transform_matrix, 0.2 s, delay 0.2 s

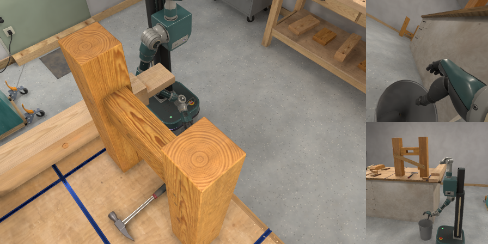R 397 -130 400, 50 -9 -86, 77 -40 49, 86, tips 15 -4 125, 21 97 126, 4 97 125, -13 98 122, -27 98 106. Camera 1265 -947 2204, -44 37 -82, 66 75 -1
matrix: 0.388 0.774 0.500 0.397 0.913 -0.397 -0.094 -0.130 0.126 0.493 -0.861 0.400; gripper: 0.086; thumb: 0.015 -0.004 0.125; index: 0.021 0.097 0.126; middle: 0.004 0.097 0.125; ring: -0.013 0.098 0.122; little: -0.027 0.098 0.106

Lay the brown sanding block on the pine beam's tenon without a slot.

matrix: 0.389 0.774 0.500 0.397 0.913 -0.397 -0.094 -0.131 0.126 0.493 -0.861 0.444; gripper: 0.087; thumb: 0.015 -0.005 0.124; index: 0.021 0.098 0.126; ring: -0.013 0.099 0.122
